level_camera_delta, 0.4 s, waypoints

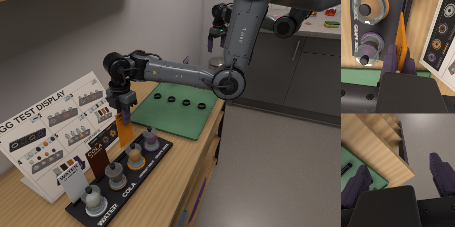R 254 528 1273, 0 100 0, 81 0 58, 94. L -188 506 596, -5 100 -7, -85 0 53, 7. Base. Camera 680, -3 63 78, 100 4 0

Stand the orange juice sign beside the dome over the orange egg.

R500500500 L478527476500500500493 B500500500
